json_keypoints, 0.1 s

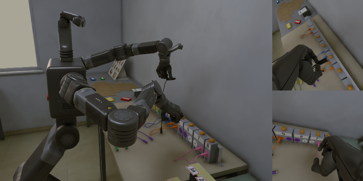R 466 -255 193, 10 29 -95, 94 -34 0, 12, tips 17 28 106, 18 66 108, 6 43 74, -10 40 66, -21 39 59. L 574 -16 329, 20 -34 -92, -5 -94 34, 0, tips 18 -38 106, 19 -55 108, 6 -45 64, -10 -43 56, -22 -42 51. Base. Camera -8 -1103 652, 31 90 -30, 95 -32 1
{"right": {"points": [453.3, -290.1, 306.8, 450.7, -249.4, 192.7, 481.1, -260.5, 192.7], "thumb": [17.2, 27.6, 106.5], "index": [17.5, 66.4, 107.9], "middle": [6.0, 43.4, 74.0], "ring": [-10.0, 40.2, 66.0], "little": [-21.4, 39.3, 59.3]}, "left": {"points": [549.4, 25.0, 439.4, 573.1, -25.1, 332.5, 574.2, -6.3, 325.8], "thumb": [17.8, -38.0, 105.8], "index": [18.7, -54.9, 107.6], "middle": [6.2, -45.0, 63.5], "ring": [-10.1, -42.7, 56.4], "little": [-21.7, -41.7, 51.0]}, "base": [0.0, 0.0, 0.000]}

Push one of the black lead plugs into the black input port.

{"right": {"points": [452.0, -291.9, 306.9, 449.7, -250.9, 193.0, 479.9, -262.0, 193.0], "thumb": [17.2, 27.8, 106.4], "index": [17.2, 66.5, 107.9], "middle": [5.8, 43.5, 73.9], "ring": [-10.0, 39.9, 66.4], "little": [-21.2, 39.3, 59.3]}, "left": {"points": [547.9, 23.1, 440.2, 571.8, -26.7, 333.2, 572.9, -7.9, 326.5], "thumb": [17.9, -41.0, 104.3], "index": [19.2, -51.9, 106.1], "middle": [6.2, -45.0, 63.6], "ring": [-10.2, -42.6, 55.8], "little": [-21.0, -40.8, 51.7]}, "base": [1.4, 2.4, 0.001]}
